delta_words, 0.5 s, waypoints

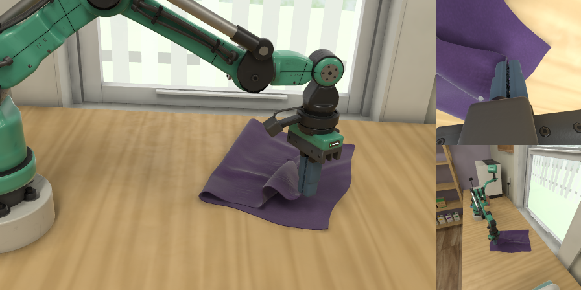R 146 375 632, -1 100 -1, 50 0 -86, 2. Camera 420, 2 44 90, 100 -4 0

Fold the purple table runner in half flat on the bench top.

R right 7 down 2 near 16 cw 2 open 1
